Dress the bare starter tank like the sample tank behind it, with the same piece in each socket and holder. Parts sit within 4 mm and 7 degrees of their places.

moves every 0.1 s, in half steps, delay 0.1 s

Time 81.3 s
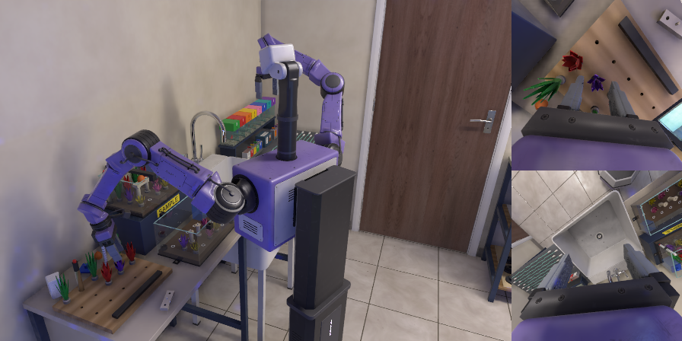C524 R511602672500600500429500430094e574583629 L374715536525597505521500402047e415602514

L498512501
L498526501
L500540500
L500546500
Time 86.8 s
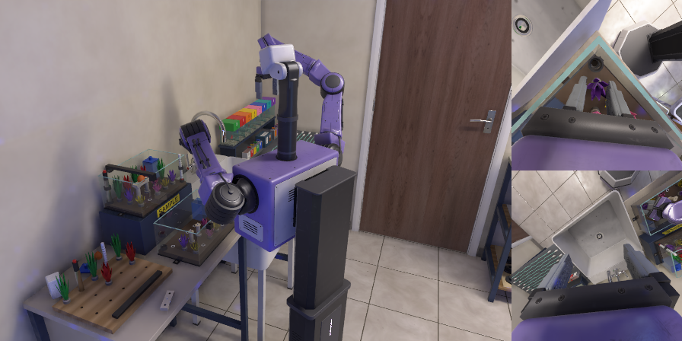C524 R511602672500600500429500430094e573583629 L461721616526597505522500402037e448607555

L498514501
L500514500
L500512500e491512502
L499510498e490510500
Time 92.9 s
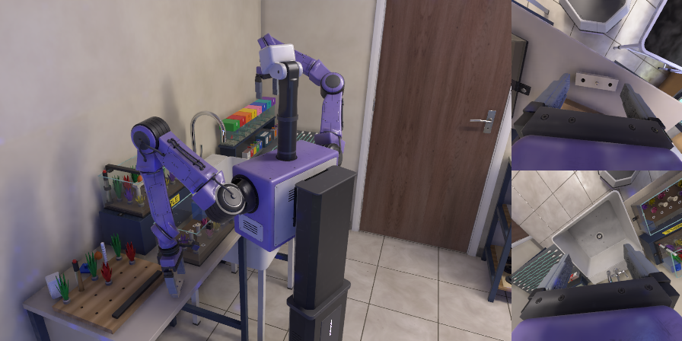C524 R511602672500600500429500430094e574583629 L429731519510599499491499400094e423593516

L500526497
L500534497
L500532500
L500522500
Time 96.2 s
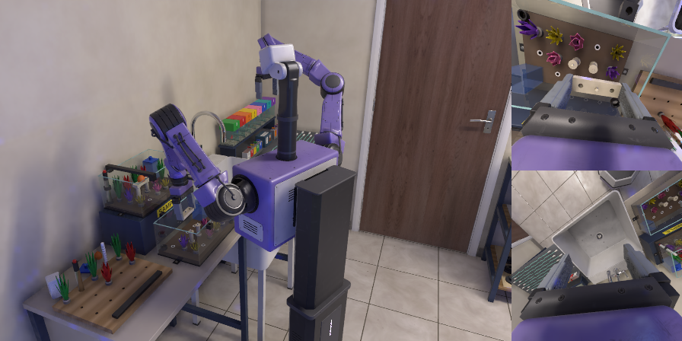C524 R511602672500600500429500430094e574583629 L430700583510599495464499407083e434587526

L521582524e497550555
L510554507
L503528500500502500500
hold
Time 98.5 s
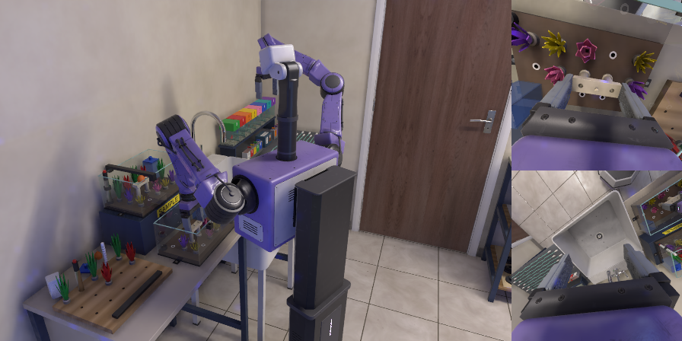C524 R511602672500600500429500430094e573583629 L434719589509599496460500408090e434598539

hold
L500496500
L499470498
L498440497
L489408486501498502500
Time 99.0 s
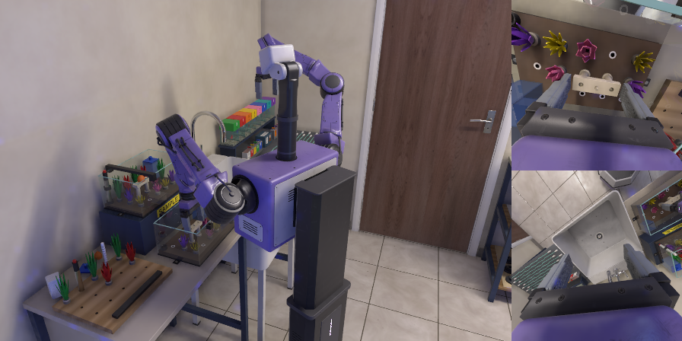C524 R511602672500600500429500430094e573583629 L434716589509599496460500408090e434598539

L480388470501496502500
L465382451501494502500e506430405
L452388436501494504493e503438395
L436402426501494504500
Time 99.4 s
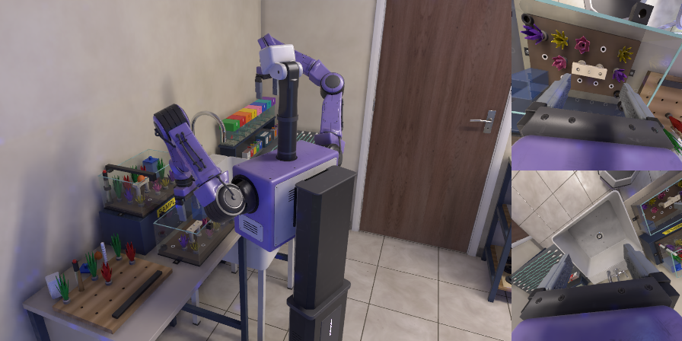C524 R511602672500600500429500430094e573583629 L429696583508600497462500407083e436584523

L424414420501492504493
L411428419501492504500
L401440419499492506491
L389454423500492507500e488496424
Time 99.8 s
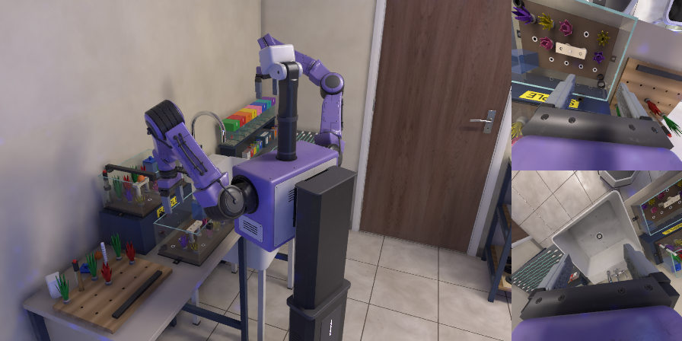C524 R511602672500600500429500430094e573583629 L418684571505600499466501406067e436579510

L380466431500490507491e480506437
L371480440500490507500e471516455
L364494450500490507492e465524474
L361508462502490509500e457534493
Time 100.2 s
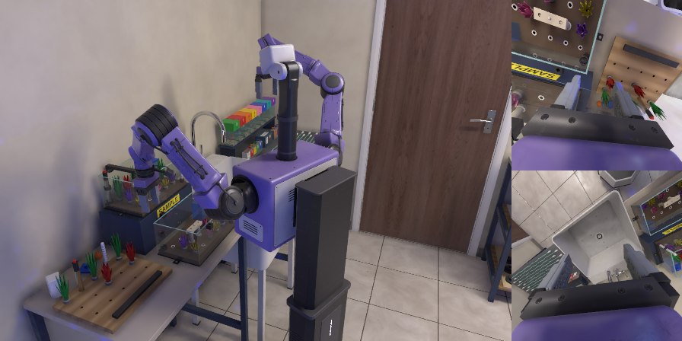C524 R511602672500600500429500430094e574583629 L395679559502600500472501404050e431581497

L359522474502490509496e450544508
L361536485500490510500e445554524
L364548496499490508500
L369560506500492507500
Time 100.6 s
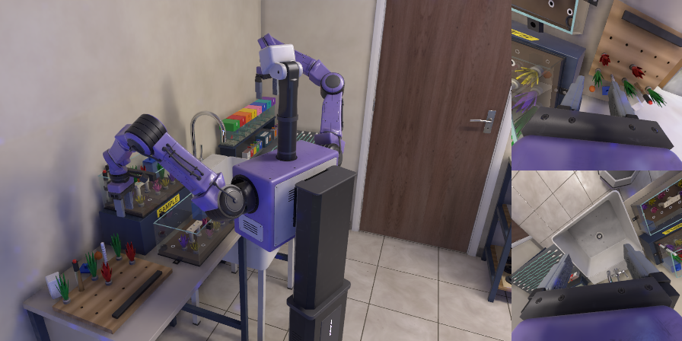C524 R511602672500600500429500430094e574583629 L373683556497600501477500403046e422589500

L375572514502492509500
L386586521502492509500
L395596527502494509500
L410606531500494507500
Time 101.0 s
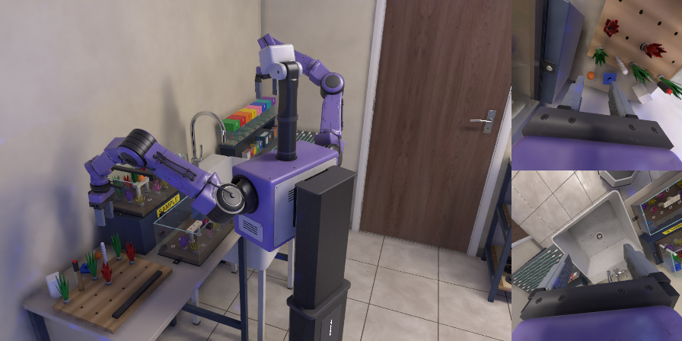C524 R511602672500600500429500430094e573583629 L355694559495600501481500402046e415599507

L423616531502494506500
L439626529502496506500
L453630523502496506500
L469618516
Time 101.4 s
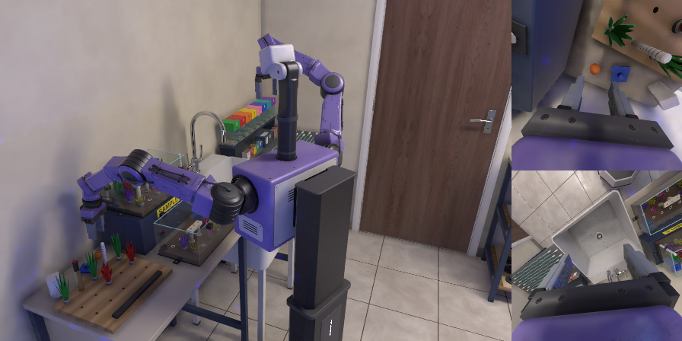C524 R511602672500600500429500430094e573583629 L343713564492600501484500401046e409619518

L484596509501498504500
L494562505
hold
hold
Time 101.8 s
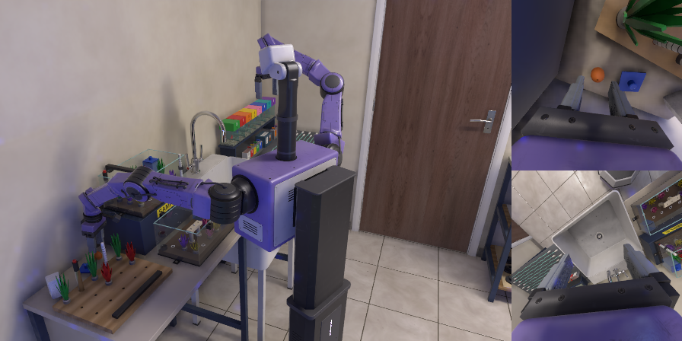C524 R511602672500600500429500430094e573583629 L340727565491600501485500401046e409636524

hold
L500502500
hold
L502512499
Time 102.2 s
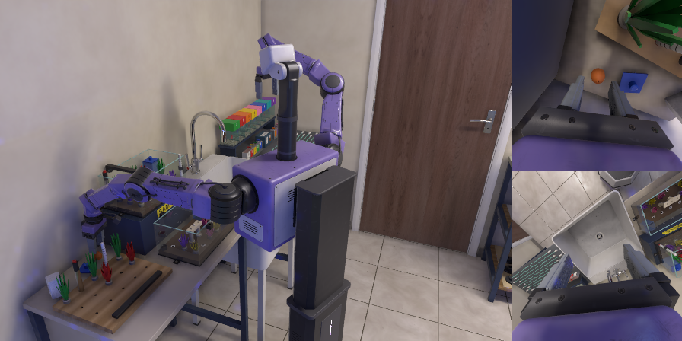C524 R511602672500600500429500430094e573583629 L340728565490599501485500401046e409637524

L500530497
L502546496
L502552499
L500542500
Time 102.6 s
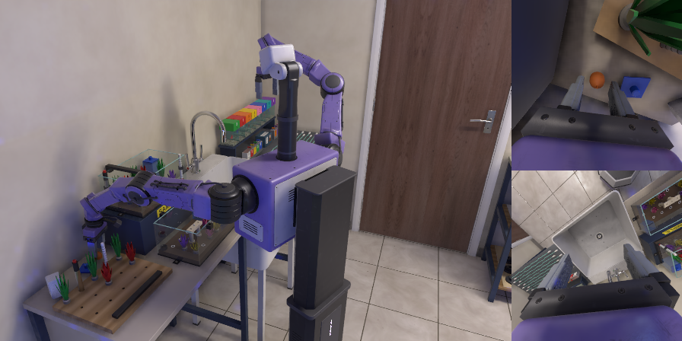C524 R511602672500600500429500430094e573583629 L340733565490600501485500401046e409640524

L501526502
hold
hold
hold
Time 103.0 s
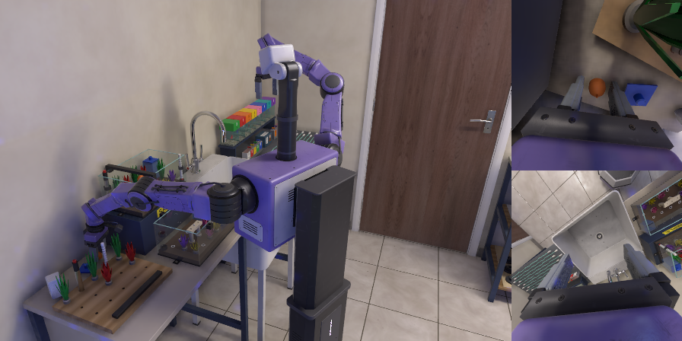C524 R511602672500600500429500430094e573583629 L340738565490600501485500401046e410646525

L499500498500500500479
hold
hold
hold
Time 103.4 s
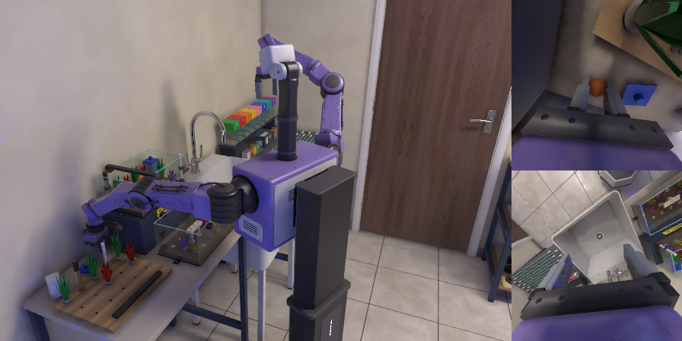C524 R511602672500600500429500430094e573583629 L340737565490600501485500401029e410646525

L500496500
L500472500
L502442499
L511406494e488396471
L523384487
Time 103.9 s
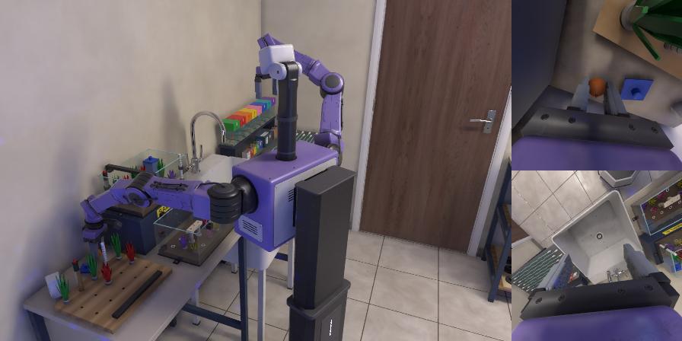C524 R511602672500600500429500430094e573583629 L340732565490599501485500401029e409641525

L538374481
L555378473
L573388467
L587400466
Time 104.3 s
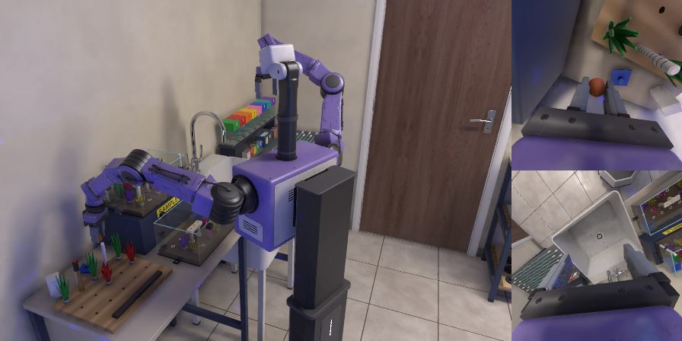C524 R511602672500600500429500430094e573583629 L346712562489599502485500401029e409619517

L603412467
L614424471e556392448
L624440478
L630452486
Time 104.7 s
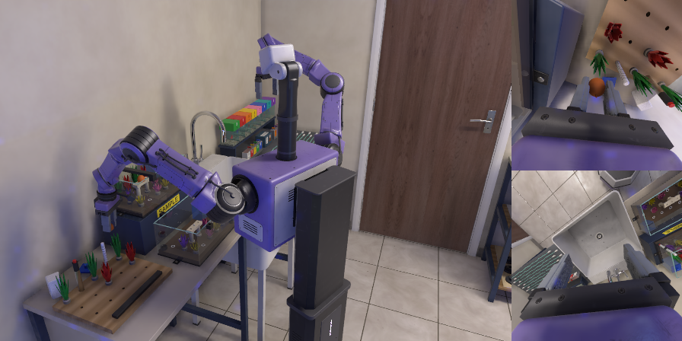C524 R511602672500600500429500430094e573583629 L363698557489599502485500401029e417598508

L634466498
L636478507
L637490519
L636498530e559458525
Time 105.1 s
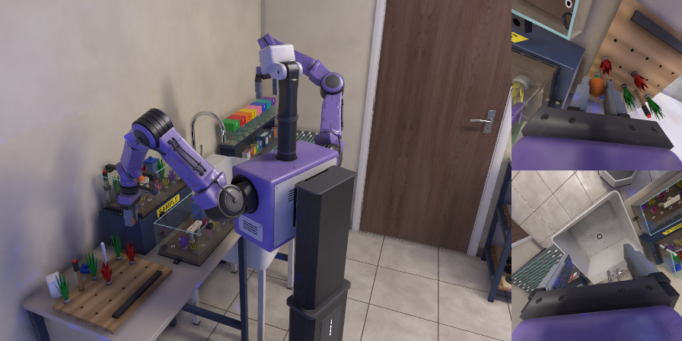C524 R511602672500600500429500430094e573583629 L388692557489599501485500401029e431582506

L633508542e555468539
L628518553e550480552
L621526564
L614534571
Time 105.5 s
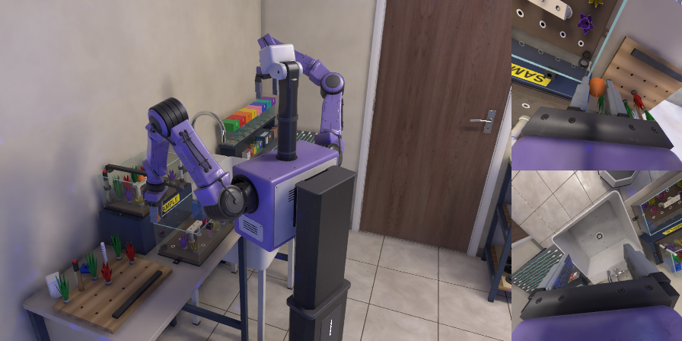C524 R511602672500600500429500430094e573583629 L409694565489599501485499401029e440577514

L608540579
L600548585502500499500
L591556589
L579564588
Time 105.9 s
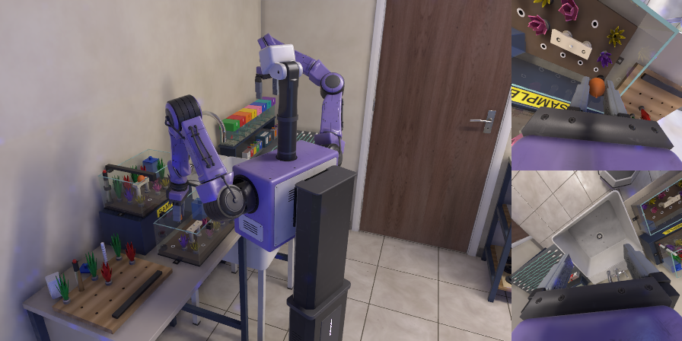C524 R511602672500600500429500430094e573583629 L424700577489599501485499401029e446579525

L560566572
L540562553e508546564
L521544531
hold
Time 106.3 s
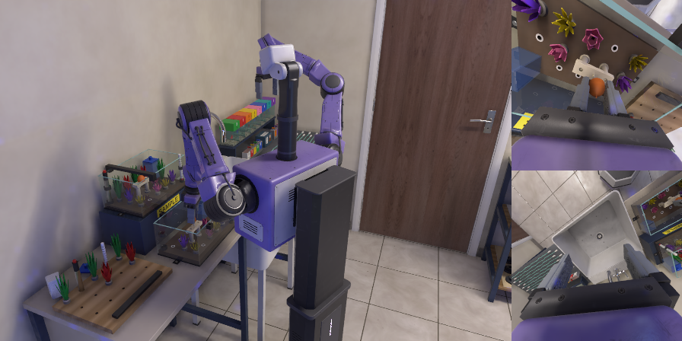C524 R511602672500600500429500430094e573583629 L434711589490599501485499401029e451588542

hold
hold
hold
hold
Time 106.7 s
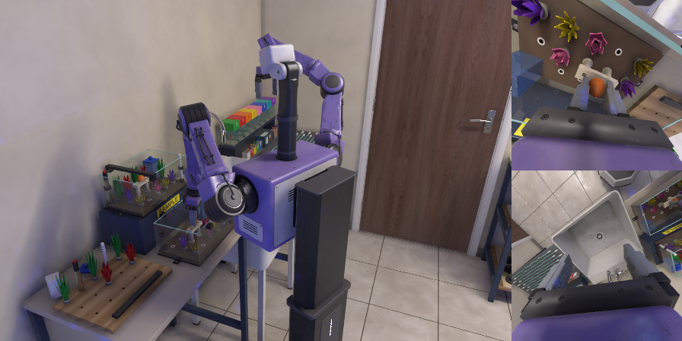C524 R511602672500600500429500430094e573583629 L434712589490599501485500401029e451588542

L500502500
L499506498
L499510498
L500512500
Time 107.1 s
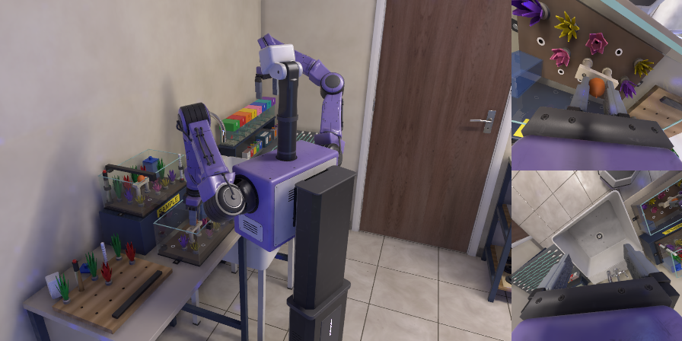C524 R511602672500600500429500430094e573583629 L434713589490599501485500401029e451589543

L500512500
L502514499
hold
L500506500
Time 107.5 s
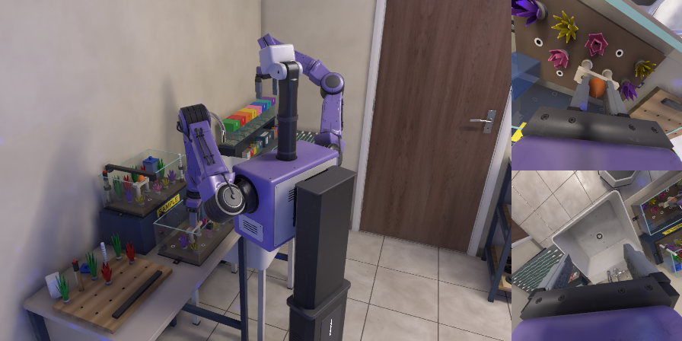C524 R511602672500600500429500430094e573583629 L434715589490599501485500401029e451590544

hold
hold
hold
L500500500500500500510
L500500500500500500507
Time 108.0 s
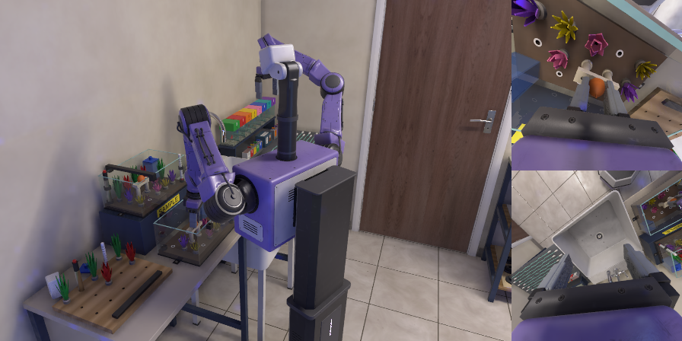C524 R511602672500600500429500430094e573583629 L434716589490599501485500401030e450590544

hold
hold
L499484498
L496456495
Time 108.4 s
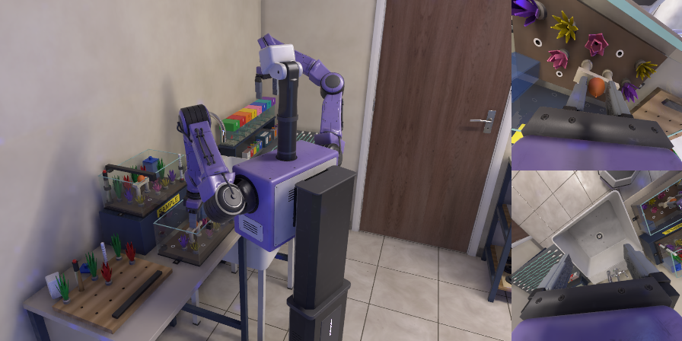C524 R511602672500600500429500430094e573583629 L434716589490599501485500401036e451590544

L485426484499502498500
L467408463500506497500
L442408441499508496500
L424426420499510496500
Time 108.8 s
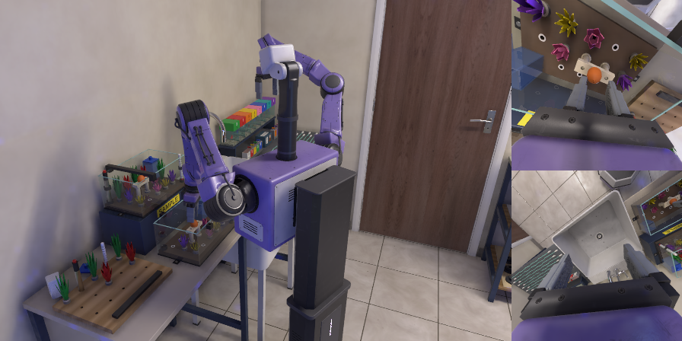C524 R511602672500600500429500430094e573583629 L431704586490600502483500401036e448582533

L410448408499510496504e442474391
L405470401499510496500e440488395
L400486398498510497506e439502400
L399498396498510497500
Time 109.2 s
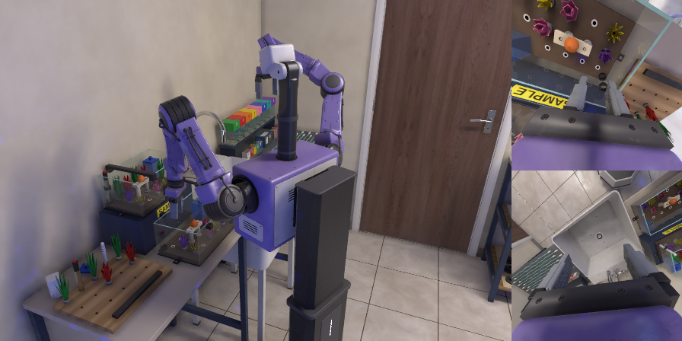C524 R511602672500600500429500430094e574583629 L418695573493600503478501402036e441578519

L397508395498510497508
L399514393498510497500
L400520395498510497500
L399524396496510498500e452536423
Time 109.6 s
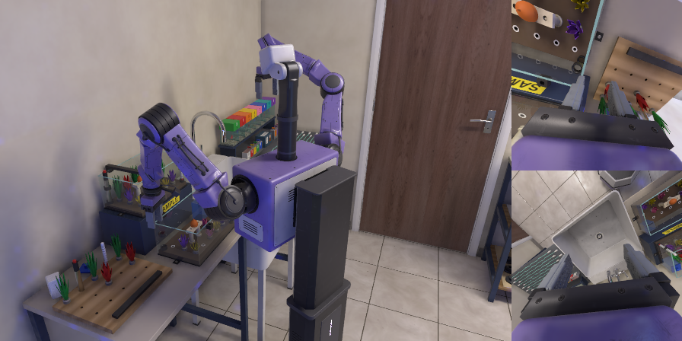C524 R511602672500600500429500430094e573583629 L399696554496600502472501404044e430582500

L399530396496510498500
L400534398496508498500
L401538397498508497500
L403542398498510497500e460560440
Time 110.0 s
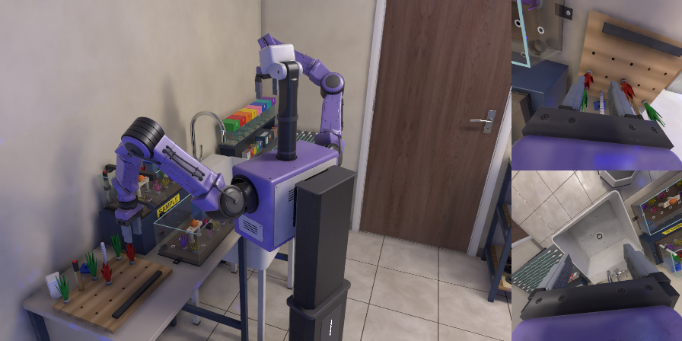C524 R511602672500600500429500430094e574583629 L383701538498600501467501406044e422590488

L413546408498510497500e462562446
L428546424498510497500
L449536446
hold
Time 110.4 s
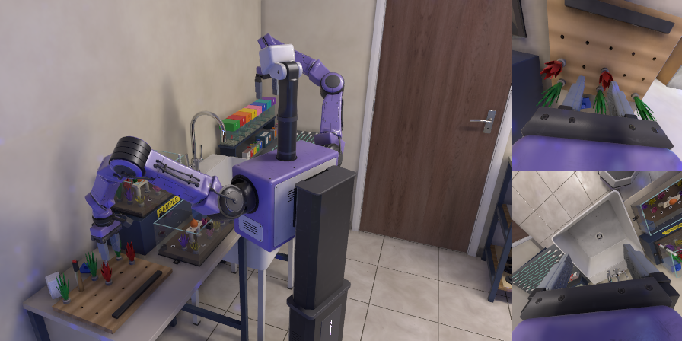C524 R511602671500600500429500430094e573583629 L369708523501600501461501408044e416599480

L489508488
hold
hold
hold
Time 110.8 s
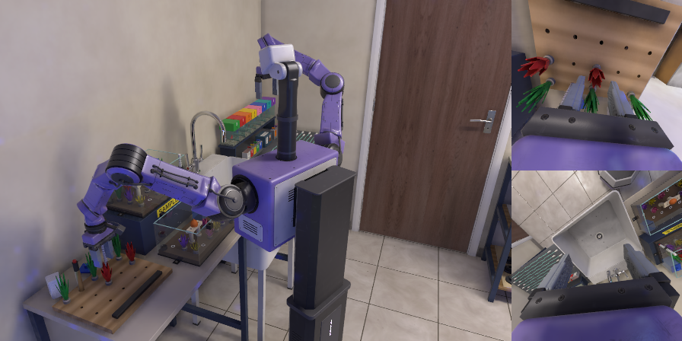C524 R511602672500600500429500430094e573583629 L367710521501600500460500408044e416600480

L500516500
L500532500498502501500
L500548500
L500554500
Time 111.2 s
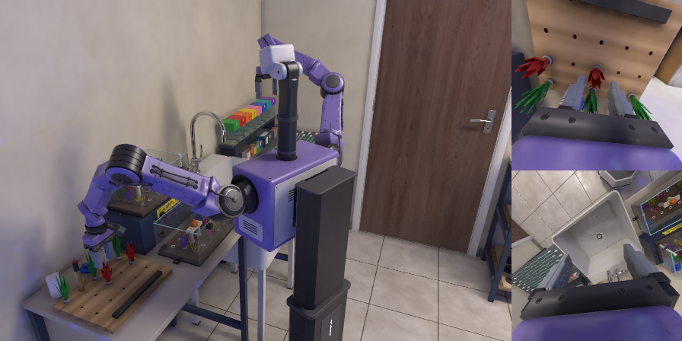C524 R511602672500600500429500430094e573583629 L367713521500600500460500408044e414602482

L500552500500500500500
L500544500
L500528497
hold
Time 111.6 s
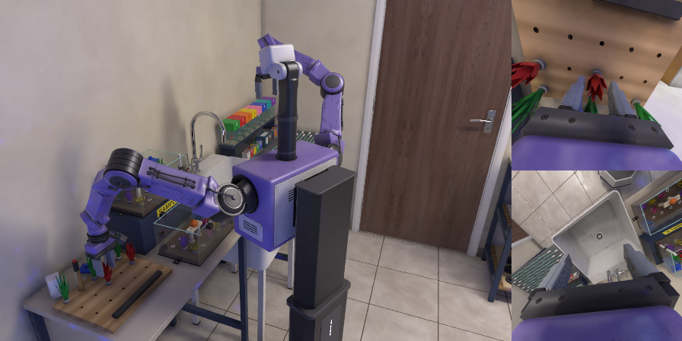C524 R511602672500600500429500430094e573583629 L367720521500600499460500408044e412605484

hold
hold
L501500502500500500487
hold
